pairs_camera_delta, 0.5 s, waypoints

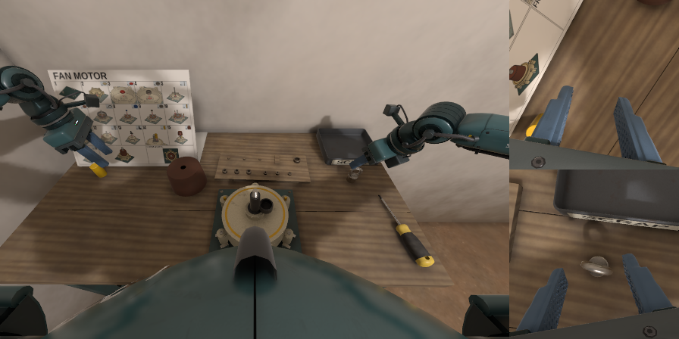R 319 -22 552, -13 31 94, 94 -26 22, 56. L -418 -37 523, 22 61 77, 31 70 -64, 43. Base. Head 0 49. Camera 491, 0 -66 -75

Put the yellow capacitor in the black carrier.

R: position x=+0 y=+0 z=+0 | L: position x=-96 y=+0 z=+53 rotation rx=-0.4 ry=-1.4 rz=+3.6 | base forward=+0 left=+0 turn_left=+0.0
